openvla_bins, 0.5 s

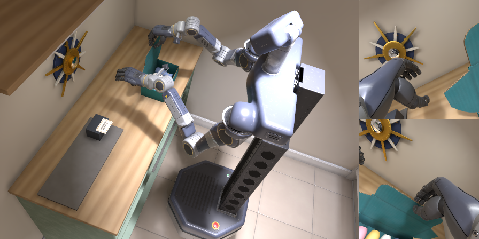R -131 -376 1507, -43 47 77, -85 -50 -17, 5, tips 15 37 124, 21 58 125, 4 56 126, -12 57 122, -28 57 110. L -252 -193 1444, -52 19 83, 74 60 32, 57, tips 15 -12 124, 21 -84 125, 4 -84 125, -13 -84 122, -27 -86 110. Base. Camera 1234, 14 -60 -78

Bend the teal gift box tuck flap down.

128 129 129 128 128 128 0 129 133 127 128 125 128 128 126 127 128 126 128 128 125 128 128 128 128 128 128 128 141 128 127 128 128 133 128 127 132 128 128 130 128 128 130 128 128 128 128
